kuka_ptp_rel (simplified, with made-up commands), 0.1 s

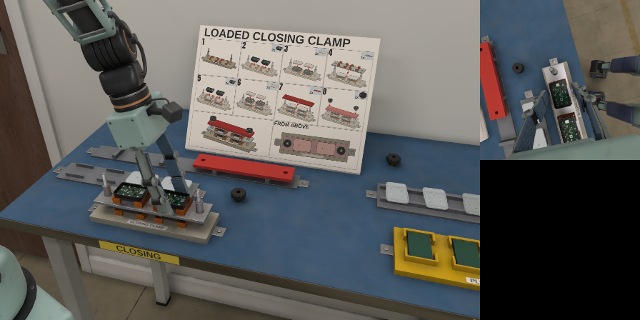R joints -15 14 0 133 -28 35 -72, 384 17 73, 9 -26 -96, -94 -34 0, 58. Torso joints 318. Base. Camera -45 -455 549, 68 50 -54, 59 -81 0

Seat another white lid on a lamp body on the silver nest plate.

PTP_REL {A1 -0.65, A2 -0.39, A3 0.14, A4 -0.66, A5 -0.29, A6 1.54, A7 0.64}
